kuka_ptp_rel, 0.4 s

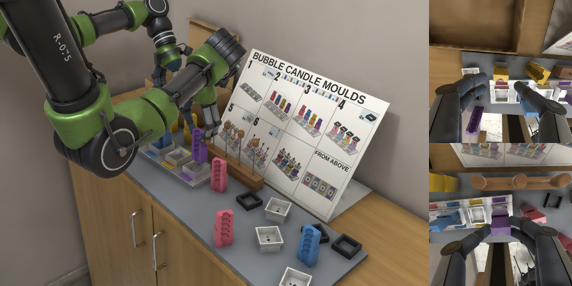R joints -4 10 95 39 -96 106, 527 -121 140, -1 -1 -100, -8 -100 1, 26, tips 0 -22 145, 12 21 146, -12 21 147. L joints -7 29 65 40 -95 90, 629 86 133, 0 0 -100, -17 -99 0, 45, tips 0 32 145, 12 -31 147, -12 -31 147. Torso joints 837. Base. Camera -136 -716 678, 65 54 -54, 65 -76 3

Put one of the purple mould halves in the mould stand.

R: PTP_REL {A1 0.01, A2 -0.02, A3 -0.12, A4 0.18, A5 0.18, A6 -0.14}
R: GRIP(10.8)
L: GRIP(45.8)
